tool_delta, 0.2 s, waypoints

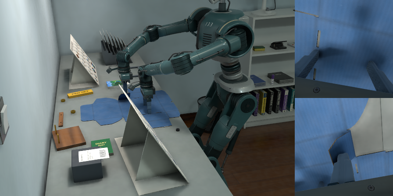R -154 729 1764, -1 100 -2, -20 2 98, 0. L -31 771 1638, 0 100 0, -20 0 98, 99. Base. Camera 786, -2 40 92, 100 4 0

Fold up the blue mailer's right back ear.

R501485519500500500500 L500500514501500500501 B500500500
